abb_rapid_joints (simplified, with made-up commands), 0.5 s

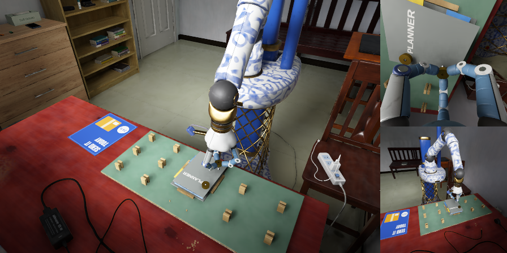R joints -25 46 -16 97 18 40 -163, 539 115 813, 0 0 -100, -95 30 0, 18, tips 0 -18 132, 14 7 132, -15 8 132. Torso joints 522. Base. Camera 1037 323 1377, -67 -42 -61, -52 86 -2
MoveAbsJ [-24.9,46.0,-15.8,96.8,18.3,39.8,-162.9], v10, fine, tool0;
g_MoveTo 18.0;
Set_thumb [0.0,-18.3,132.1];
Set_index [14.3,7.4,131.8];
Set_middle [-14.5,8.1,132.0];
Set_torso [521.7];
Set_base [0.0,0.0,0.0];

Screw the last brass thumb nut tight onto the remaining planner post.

MoveAbsJ [-22.1,47.9,-12.0,96.6,15.2,37.1,-156.9], v40, fine, tool0;
g_MoveTo 2.9;
Set_thumb [0.0,-13.4,129.3];
Set_index [7.5,2.9,127.1];
Set_middle [-8.5,4.3,128.6];
